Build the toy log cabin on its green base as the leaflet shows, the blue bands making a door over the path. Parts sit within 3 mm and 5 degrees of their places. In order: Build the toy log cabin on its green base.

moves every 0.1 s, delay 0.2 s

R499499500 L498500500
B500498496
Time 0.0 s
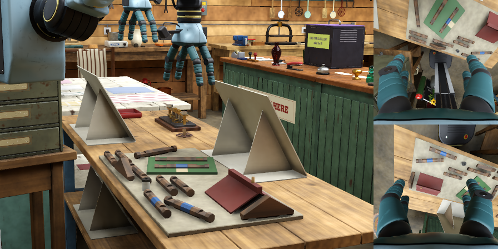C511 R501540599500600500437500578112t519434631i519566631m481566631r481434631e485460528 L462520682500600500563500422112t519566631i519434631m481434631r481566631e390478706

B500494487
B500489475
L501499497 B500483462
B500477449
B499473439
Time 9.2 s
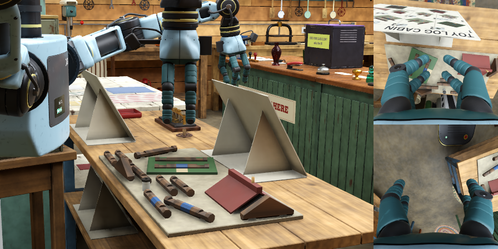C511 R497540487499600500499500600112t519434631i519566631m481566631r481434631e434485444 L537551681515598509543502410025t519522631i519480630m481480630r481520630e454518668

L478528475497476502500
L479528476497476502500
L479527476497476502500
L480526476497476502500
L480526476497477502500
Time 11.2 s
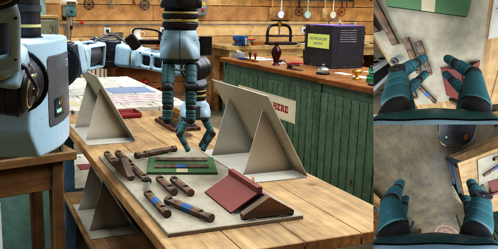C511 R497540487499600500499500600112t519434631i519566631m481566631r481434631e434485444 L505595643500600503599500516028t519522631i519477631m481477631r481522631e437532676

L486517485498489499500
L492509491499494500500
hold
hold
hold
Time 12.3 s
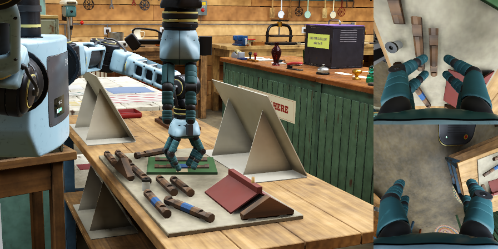C511 R497540487500600500499500600112t519434631i519566631m481566631r481434631e434485444 L498606635500600500593500538028t519522631i519477631m481477631r481522631e436534677

L499521500
L500513501
L501506501
L503502502
L504501502
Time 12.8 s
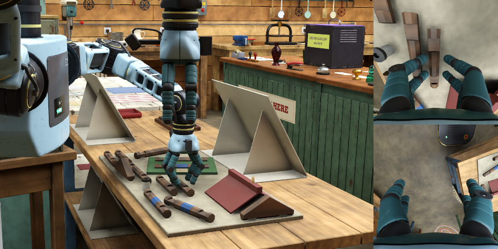C511 R497540487500600500499500600112t519434631i519566631m481566631r481434631e434485444 L498617636500600500593500538028t519522631i519477631m481477631r481522631e439534676

hold
L502501501
L499503499
L496504498
L496504498
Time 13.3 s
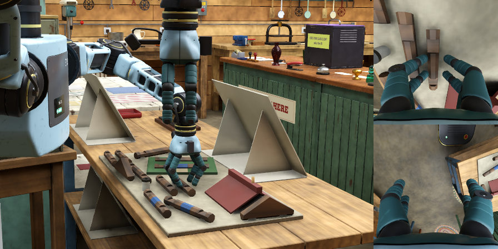C511 R497540487500600500499500600112t519434631i519566631m481566631r481434631e434485444 L499618636500600500593500538028t519522631i519477631m481477631r481522631e440535676

hold
hold
hold
hold
L499500500t500496500i500505500m500505500r500496500
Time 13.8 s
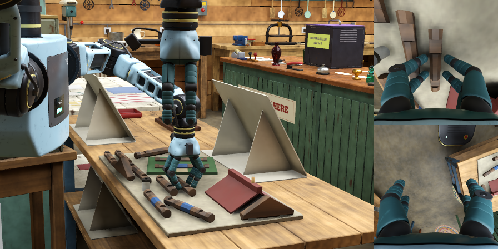C511 R497540487500600500499500600112t519434631i519566631m481566631r481434631e434485444 L498619636500600500593500538028t519522631i519477631m481477631r481522631e440535676

hold
Lt500496500i500505500m500505500
Lt500496500i500505500m500505500r500496500
Lt500496500r500496500
L499498500t500501500i500501499m500501499r500501500
L499490501t500490496i500517493m500517493r500485494
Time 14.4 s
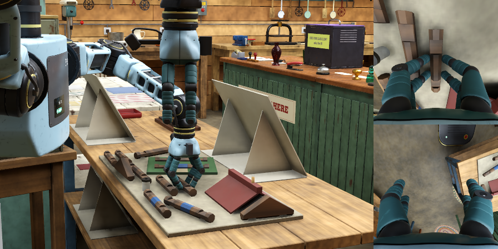C511 R497540487500600500499500600112t519434631i519566631m481566631r481434631e434485444 L498619636500600500593500538019t519518631i519482631m481482631r481518631e440535676

L498482505t500481491i500530484m500530484r500472486
L494477517500502500500t500476488i500535479m500535479r500465480
L489478532500505500500t500476488i500535479m500535479r500465479
L484484548500508500500i500536478m500535478r500465479
L481490559500510500500t500476488i500536477r500465478
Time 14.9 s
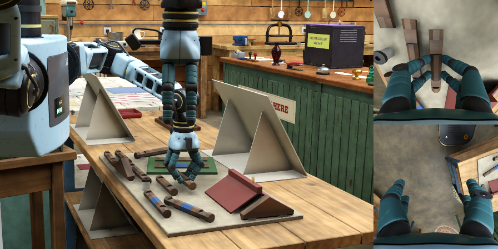C511 R497540487499600500499500600112t519434631i519566631m481566631r481434631e434485444 L498615639500600500593500537015t519516630i519485630m481485630r481517630e437534676

L479494566500512500500m500536477
L478496569500513500500
L477497570501514500500
L478497569501514500500e468503498
L478497566501513500500e474506497
